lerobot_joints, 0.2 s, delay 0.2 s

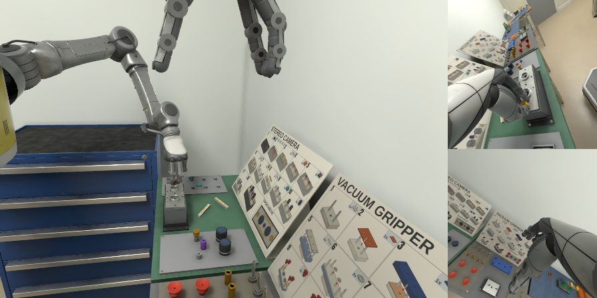R joints 81 84 -40 98 -93 92 -146, 569 -335 499, 0 0 -100, 100 0 0, 104, tips 9 -10 133, 25 112 135, 7 113 135, -11 113 131. L joints 93 71 -134 113 -3 9 74, 526 228 89, 1 0 -100, -31 95 -1, 7, tips 17 -38 134, 26 -61 135, 6 -62 135, -11 -46 60. Torso joints 793. Base. Camera 516 -672 509, 19 93 -32, 98 -18 4
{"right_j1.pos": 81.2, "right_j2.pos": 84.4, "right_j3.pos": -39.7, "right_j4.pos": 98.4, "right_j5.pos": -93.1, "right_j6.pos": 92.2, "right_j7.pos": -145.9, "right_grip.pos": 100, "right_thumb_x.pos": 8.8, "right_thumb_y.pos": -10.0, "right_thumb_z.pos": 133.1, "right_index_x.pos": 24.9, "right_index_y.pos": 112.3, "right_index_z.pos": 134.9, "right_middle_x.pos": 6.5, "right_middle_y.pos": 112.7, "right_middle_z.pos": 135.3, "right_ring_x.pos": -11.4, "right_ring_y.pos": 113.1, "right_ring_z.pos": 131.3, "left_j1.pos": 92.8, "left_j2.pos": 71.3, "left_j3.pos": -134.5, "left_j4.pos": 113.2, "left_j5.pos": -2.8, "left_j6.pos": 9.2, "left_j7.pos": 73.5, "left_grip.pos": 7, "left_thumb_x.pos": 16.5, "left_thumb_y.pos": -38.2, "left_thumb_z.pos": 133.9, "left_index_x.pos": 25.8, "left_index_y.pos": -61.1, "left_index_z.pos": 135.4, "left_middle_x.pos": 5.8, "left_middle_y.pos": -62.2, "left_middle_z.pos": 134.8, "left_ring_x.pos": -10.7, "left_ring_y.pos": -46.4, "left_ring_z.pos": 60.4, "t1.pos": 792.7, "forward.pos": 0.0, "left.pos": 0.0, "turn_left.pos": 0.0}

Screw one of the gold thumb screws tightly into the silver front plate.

{"right_j1.pos": 81.3, "right_j2.pos": 84.5, "right_j3.pos": -39.6, "right_j4.pos": 98.4, "right_j5.pos": -93.0, "right_j6.pos": 92.3, "right_j7.pos": -145.9, "right_grip.pos": 100, "right_thumb_x.pos": 8.8, "right_thumb_y.pos": -9.9, "right_thumb_z.pos": 133.1, "right_index_x.pos": 24.9, "right_index_y.pos": 112.2, "right_index_z.pos": 134.9, "right_middle_x.pos": 6.5, "right_middle_y.pos": 112.7, "right_middle_z.pos": 135.4, "right_ring_x.pos": -11.4, "right_ring_y.pos": 113.0, "right_ring_z.pos": 131.4, "left_j1.pos": 89.8, "left_j2.pos": 61.0, "left_j3.pos": -125.5, "left_j4.pos": 90.5, "left_j5.pos": -25.1, "left_j6.pos": 53.7, "left_j7.pos": 57.2, "left_grip.pos": 0, "left_thumb_x.pos": 18.5, "left_thumb_y.pos": -65.3, "left_thumb_z.pos": 122.9, "left_index_x.pos": 22.8, "left_index_y.pos": -46.1, "left_index_z.pos": 129.4, "left_middle_x.pos": 5.7, "left_middle_y.pos": -50.1, "left_middle_z.pos": 128.9, "left_ring_x.pos": -10.7, "left_ring_y.pos": -46.7, "left_ring_z.pos": 60.2, "t1.pos": 791.6, "forward.pos": 0.0, "left.pos": 0.1, "turn_left.pos": 0.0}
